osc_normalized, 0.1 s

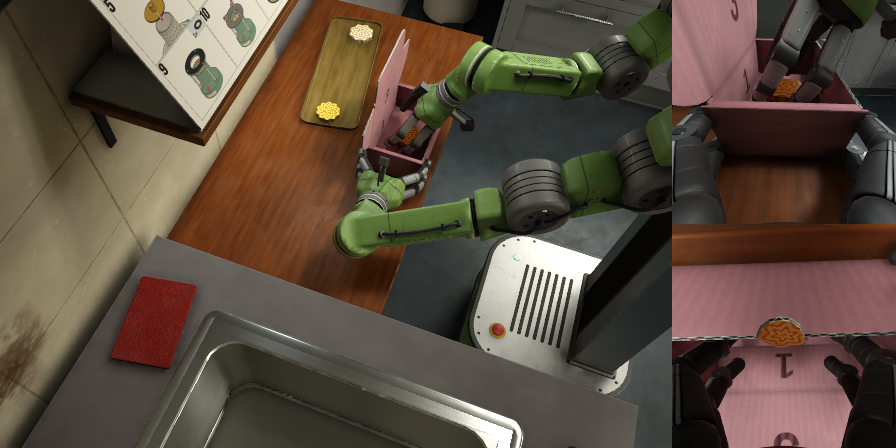R 516 38 860, 50 0 -87, 0 100 0, 88, tips 18 -52 147, 18 52 146, -18 52 147, -18 -52 147. L 507 122 848, 1 -95 -31, -100 -1 0, 114, tips 18 65 147, 18 -64 147, -18 -65 148, -18 65 148. Base. Camera 342 874 1831, 19 -49 -85, -93 -37 0

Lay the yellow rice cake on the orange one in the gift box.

[-0.002, -0.012, 0.084, 0.000, 0.000, 0.000, -0.39, 0.000, 0.000, 0.000, 0.000, 0.000, 0.000, 0.000, 0.000, 0.000, 0.000, 0.000, 0.000, 0.000, 0.000, 0.000, 0.000, 0.000, 0.000, -0.57, 0.000, 0.000, 0.000, 0.000, 0.000, 0.000, 0.000, 0.000, 0.000, 0.000, 0.000, 0.000, 0.000, 0.000, 0.000]
